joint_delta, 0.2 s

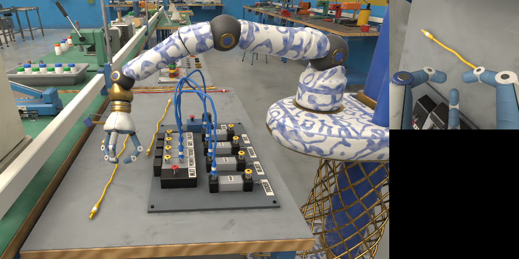R joints -10 72 -19 50 56 65 74, 701 152 855, 6 52 -85, -10 -84 -53, 29, tips 0 -23 132, 20 11 132, -20 11 132. Torso joints 569. Base. Camera 512 852 1309, -4 -89 -45, -100 5 -1

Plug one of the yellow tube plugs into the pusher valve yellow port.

R500500500499500501501499t500500500i500500500m500500500 B517548501
